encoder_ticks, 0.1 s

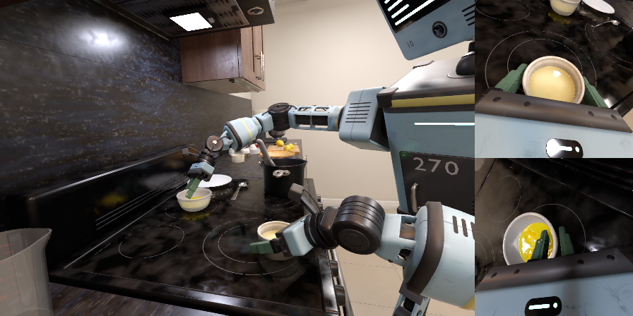R joints -46 110 45 69 -43 33 -27, 610 -570 35, 65 22 -73, 8 -97 -22, 21. L joints 80 5 -67 79 -107 41 -22, 533 -191 22, 17 -86 -47, -98 -20 1, 100. Torso joints 437. Camera 831 193 304, -48 -86 -19, -86 50 -5
1524,3304,2565,2839,1563,2424,1744,21,2959,2104,1283,2946,836,2509,1799,100,437

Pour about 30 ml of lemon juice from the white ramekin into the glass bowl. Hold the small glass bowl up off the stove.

1524,3303,2566,2839,1565,2424,1742,32,2959,2105,1283,2947,835,2508,1799,110,437
